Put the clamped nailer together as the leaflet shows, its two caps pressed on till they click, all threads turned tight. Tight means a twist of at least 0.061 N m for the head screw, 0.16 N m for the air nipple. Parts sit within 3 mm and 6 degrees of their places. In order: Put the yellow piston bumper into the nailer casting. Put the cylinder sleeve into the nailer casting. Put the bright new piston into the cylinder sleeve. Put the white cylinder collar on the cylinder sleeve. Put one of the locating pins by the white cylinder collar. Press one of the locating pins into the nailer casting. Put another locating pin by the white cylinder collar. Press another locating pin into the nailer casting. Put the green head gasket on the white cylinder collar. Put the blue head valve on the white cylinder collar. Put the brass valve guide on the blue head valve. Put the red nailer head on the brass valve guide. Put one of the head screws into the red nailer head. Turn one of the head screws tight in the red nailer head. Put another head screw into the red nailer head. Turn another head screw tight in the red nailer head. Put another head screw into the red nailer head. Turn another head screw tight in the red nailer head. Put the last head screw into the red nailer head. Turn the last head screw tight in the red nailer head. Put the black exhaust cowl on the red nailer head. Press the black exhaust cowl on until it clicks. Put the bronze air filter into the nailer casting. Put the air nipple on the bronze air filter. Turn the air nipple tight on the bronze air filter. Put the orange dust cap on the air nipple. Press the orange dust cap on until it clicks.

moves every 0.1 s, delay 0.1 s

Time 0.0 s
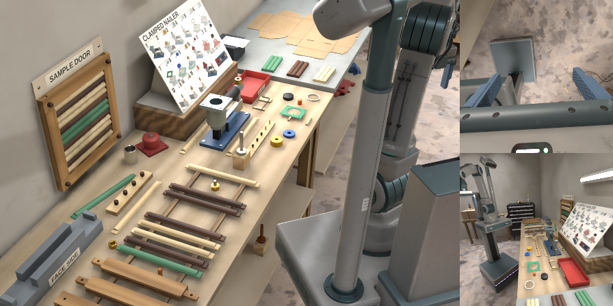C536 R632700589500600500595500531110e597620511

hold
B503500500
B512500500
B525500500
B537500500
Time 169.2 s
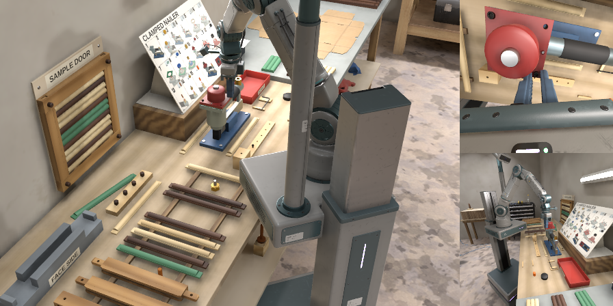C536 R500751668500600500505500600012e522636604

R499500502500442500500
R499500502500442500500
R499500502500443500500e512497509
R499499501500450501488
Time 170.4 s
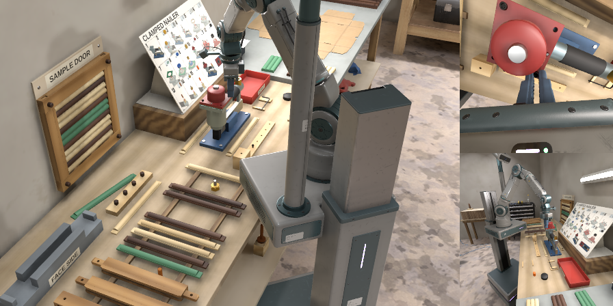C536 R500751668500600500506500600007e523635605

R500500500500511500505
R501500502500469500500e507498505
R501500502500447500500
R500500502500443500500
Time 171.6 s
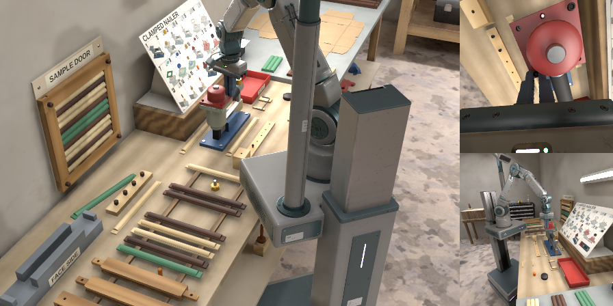C536 R500751669500600500428500569007e529634610

R501499498500554500500
R501499498500554500500
R500499498500554500500e485504488
R500499498501551500500
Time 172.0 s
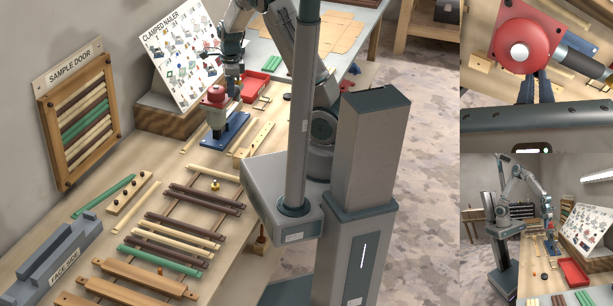C536 R501751668500600500498500600007e524635606

R500499499501533500500
hold
R500499501
hold
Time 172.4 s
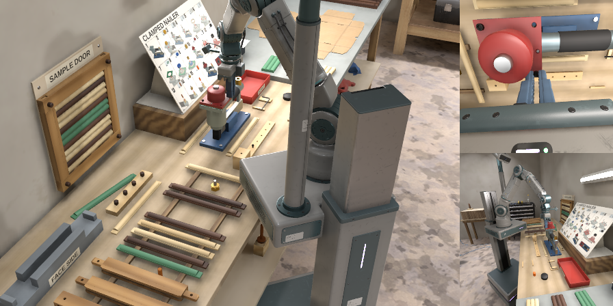C536 R500751667500600500536500593007e520637602

R500499501500496500510
R500499502500478500506
R500500502500458500500
R501500502500448500500e513497510
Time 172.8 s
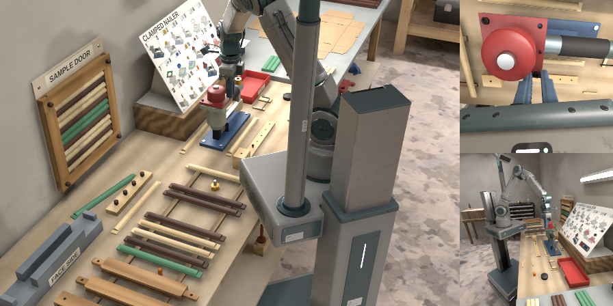C536 R500751668500600500507500600013e522636605

R500500502500446500500
R499500502500446500500
R499500502500446500500
R499500501500446500500e510498508
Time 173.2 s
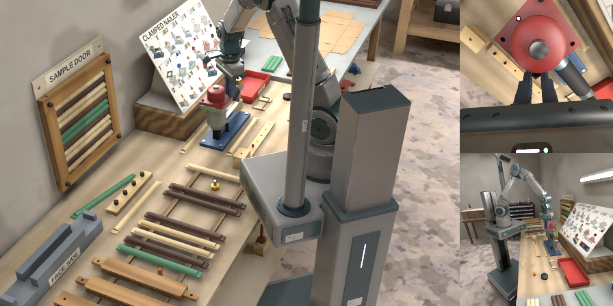C536 R500751669500600500442500582013e527635608

R498499501500454500487
R499499500500491500500
R502500499500532500500
R502500499500553500500
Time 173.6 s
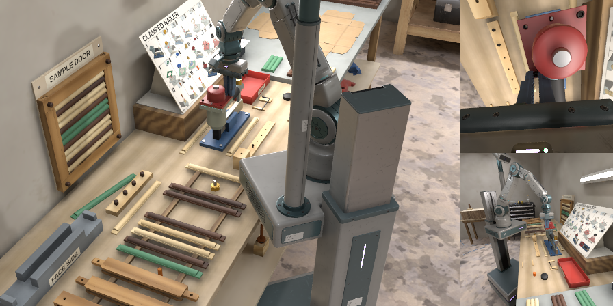C536 R500751669500600500417500556007e530634610

R502500498500557500500e486503489
R502500498500557500500
R501500498500558500500
R501500498500558500500e484505489
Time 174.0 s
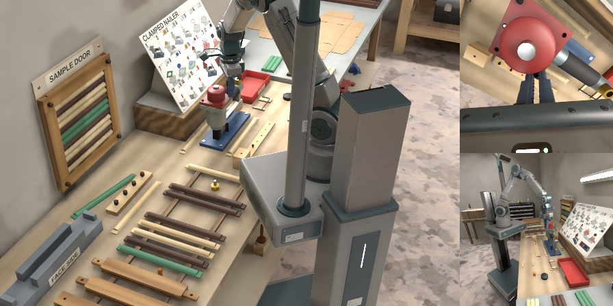C536 R500751668500600500485500599007e525635606

R500500499500550500510
R500500500500511500505
R501500501500469500500
R501500503500447500500e513496510
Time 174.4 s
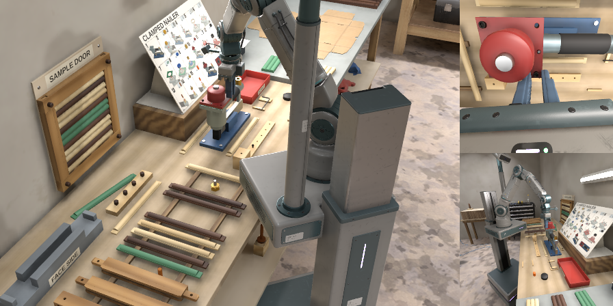C536 R500751668500600500525500597012e520636603

R500500502500442500500
R499500502500442500500
R499499502500443500500
R499499502500443500500e511498508
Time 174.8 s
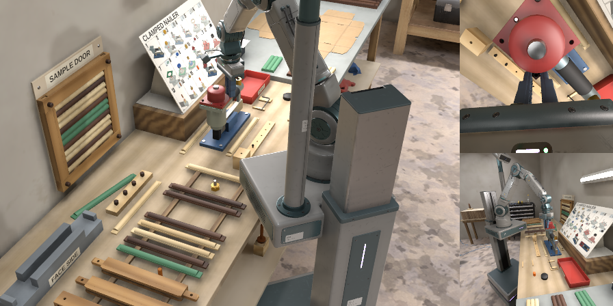C536 R500751669500600500445500584012e526635608

R498499501500450500488
R499500500500489500500
R501500499500531500500
R502500498500553500500
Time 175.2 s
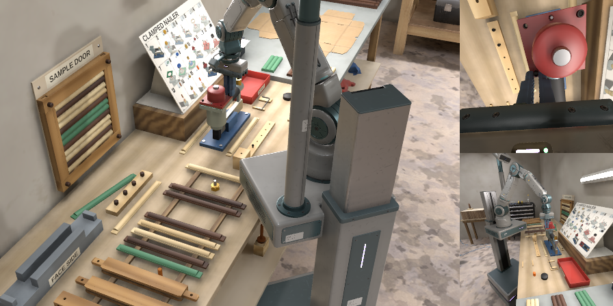C536 R500751669500600500417500556007e530634610

R502500498500557500500e486502489
R501500498500557500500
R500500498500557500500
R500500498500558500500e485505488
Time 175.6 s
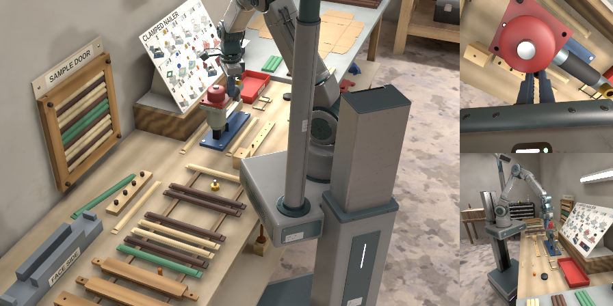C536 R501751668500600500485500599007e525635606

R499500499500550500510
R500500500500511500505
R500500502500469500500
R501500503500447500500e513496510
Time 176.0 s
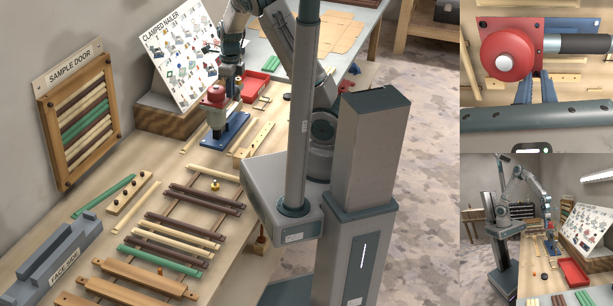C536 R500751668500600500524500597012e521636603

R500500502500443500500
R499500502500442500500
R499500502500442500500
R499500502500443500500e511498509
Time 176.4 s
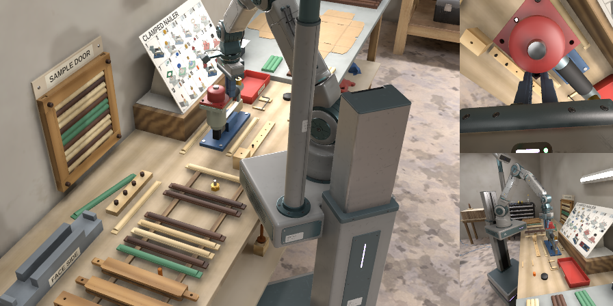C536 R500751669500600500445500584012e526635608

R498499501500451501488
R499499500500489501500
R502500499500530500500
R502500498500553500500e487502489
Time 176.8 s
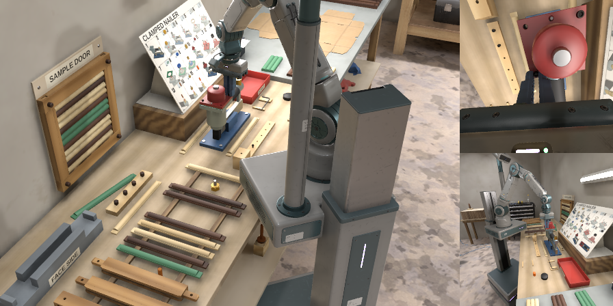C536 R500751669500600500417500556007e530634611

R502500498500558500500
R501500498500558500500
R501499498500557500500
R500499498500557500500e483505488
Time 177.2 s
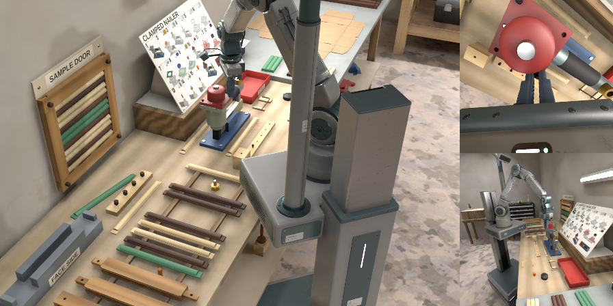C536 R500751668500600500485500599007e525635606

R500499499500550500510
R500499500500511499506
R501500501500469499500
R501500503500447500500
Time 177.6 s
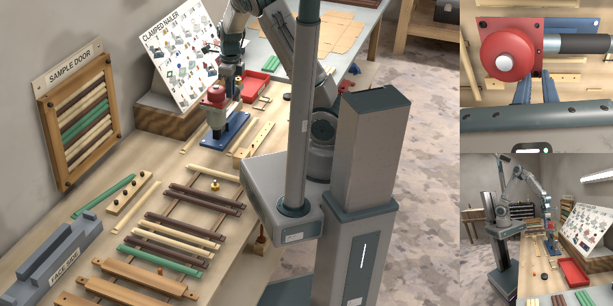C536 R500751668500600500515500599013e522636604

R500500502500443500500e514496511
R499500502500442500500
R499500502500442500500
R499500502500443500500e512498510
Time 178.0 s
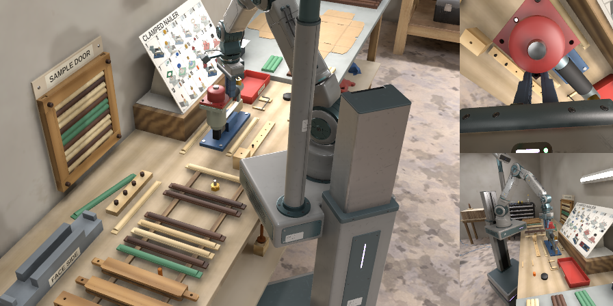C536 R500751669500600500445500584013e526635607

R499499501500450500487
R499500500500487500500
R501500499500528500500
R502500498500550500500e488502490
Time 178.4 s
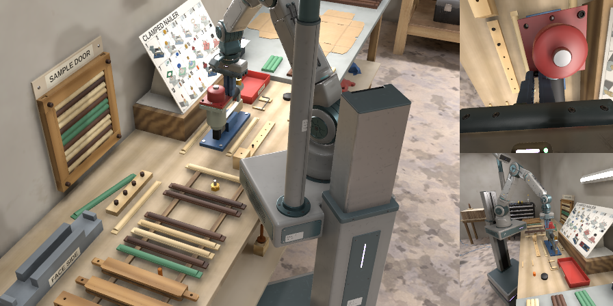C536 R500751669500600500416500555007e530634611

R502500498500555500500
R501500498500555500500
R501500498500554500500e486504490
R500500498500554500500
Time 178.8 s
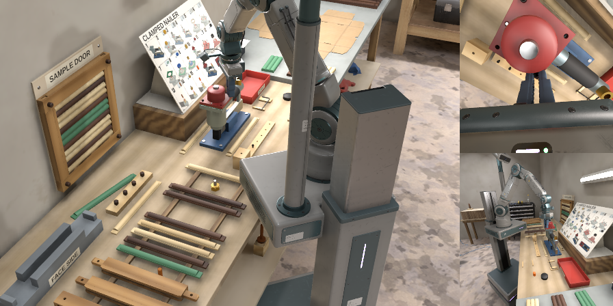C536 R500751668500600500479500598007e525635607

R500500498500550500500
R500500499500532500500
hold
R500499501500502500500
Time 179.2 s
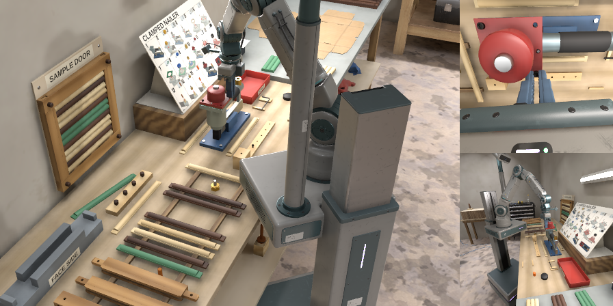C536 R500751667500600500536500593007e520636603

hold
hold
R500500502500478500510e504499503
R500500503500456501506
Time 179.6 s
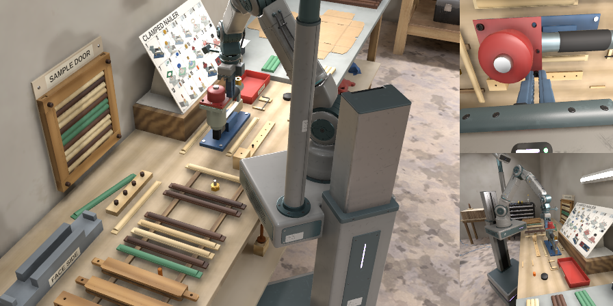C536 R500751668501600500534500594007e520636603

R500500503500446501500
R500499502500446500500
R499499501500446500500e511497508
R499500502500446500500
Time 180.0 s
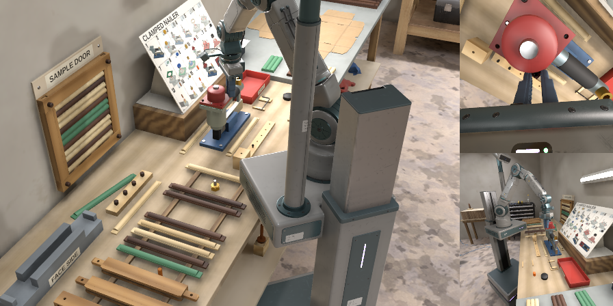C536 R500751669500600500459500591013e526635607

R499500502500446500500
R499500501500454500487
R500499500500491500500
R501500499500532500500e492501493
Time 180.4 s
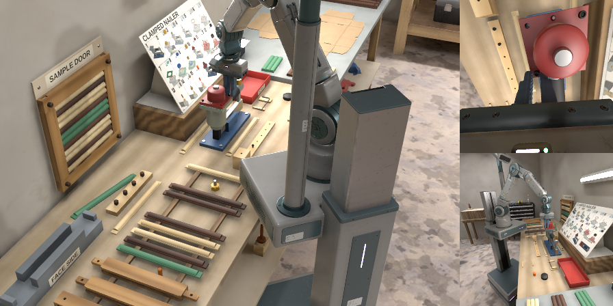C536 R500751669500600500411500546007e530634611

R502500498500553500500
R502500498500557500500
R501500498500558500500e485503488
R500500498500558500500
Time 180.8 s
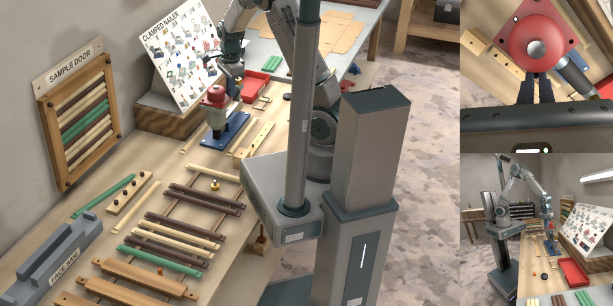C536 R500751669500600500465500594007e527635608

R500500498500557500500
R499500499500550500510
R500500500500511500506e495501497
R500500501500469500500
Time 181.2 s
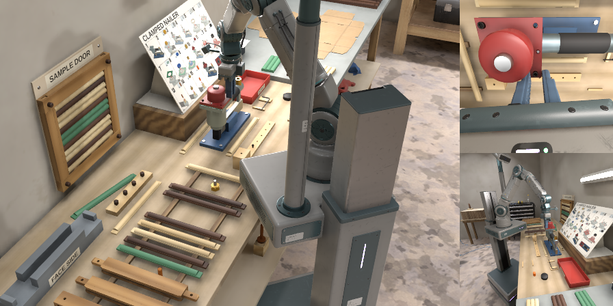C536 R500751668500600500536500593016e521636603

R501500503500447500500
R501500503500443500500
R499499502500442500500e513497509
R498499502500442500500
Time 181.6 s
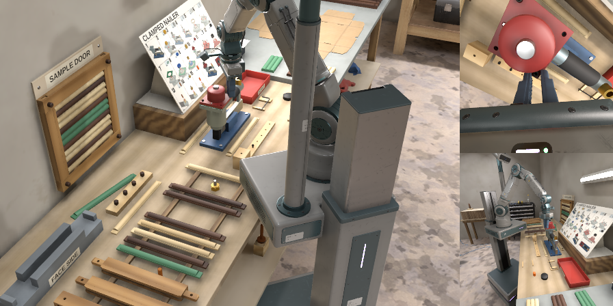C536 R501751669500600500464500593013e525635607

R498500501500443500500
R499500502500451501487
R500500500500489501500
R501500499500531500500e492501493
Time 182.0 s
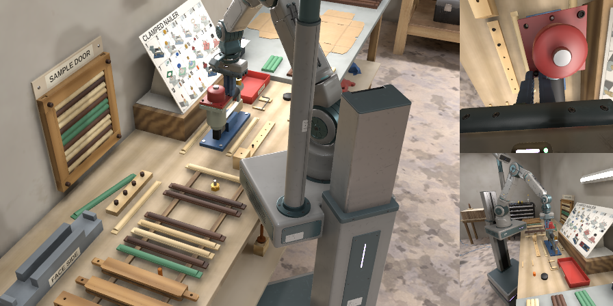C536 R500751669500600500411500546007e530634611

R502500498500553499500
R502500498500557500500
R501500498500558500500e485503488
R501500498500558500500
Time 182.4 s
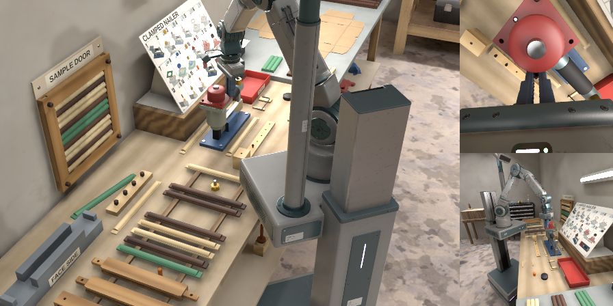C536 R500751669500600500465500594007e527635608

R500500498500557499500
R500500499500549500510
R500500500500511500505
R500500502500470500500e506498505
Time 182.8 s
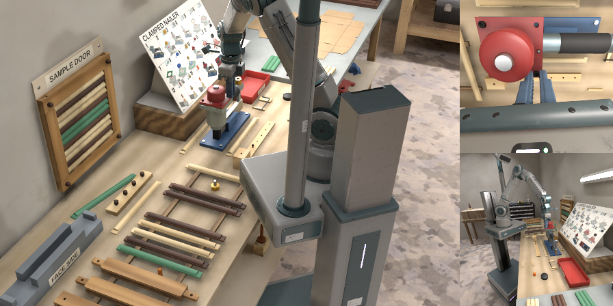C536 R500751668500600500536500593016e521636603

R500500503500447500500
R500500502500442500500
R500499502500442500500
R499499502500443500500e512497509
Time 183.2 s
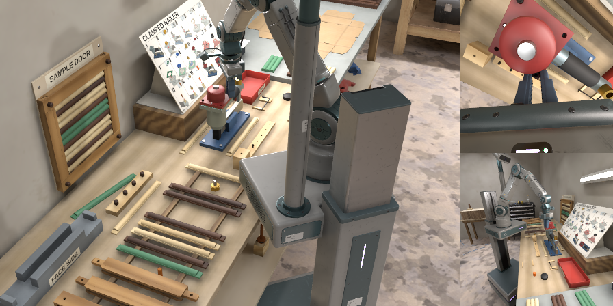C536 R500751669500600500464500593012e525635607

R498500502500443500500
R498500501500450500488
R500499500500489500500
R502499499500531500500e492501493
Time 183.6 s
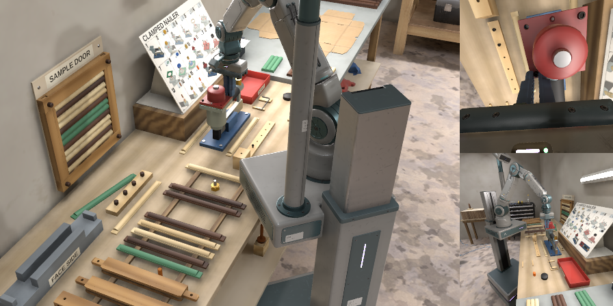C536 R500751669500600500411500546007e530634611

R502499499500553500500
R502499498500558500500
R502499498501558500500
R501499498500558500500e485504487
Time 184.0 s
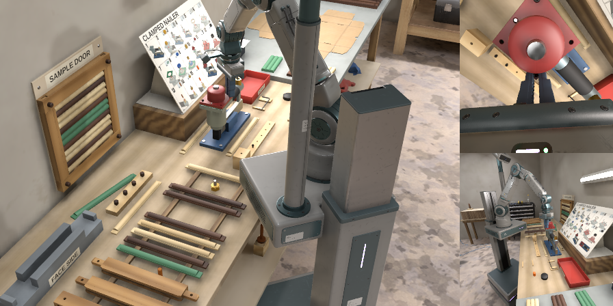C536 R500751668500600500465500594007e526635608

R501499498500557500500
R500499499500550500510
R501499500500511500506
R501499502500469500500
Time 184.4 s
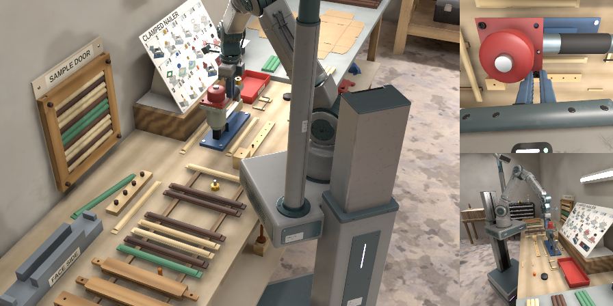C536 R500751668500600500536500593017e521636603

R500500502500447499500e511496509
R500500502500443500500
R499500502500442500500
R500500502500442500500e512498509
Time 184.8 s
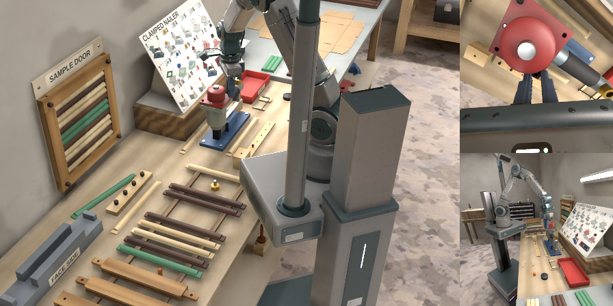C536 R500751668500600500464500593013e525635607

R498500502500443500500
R497500501500450500487
R500499501500487501500
R502500499500528501500
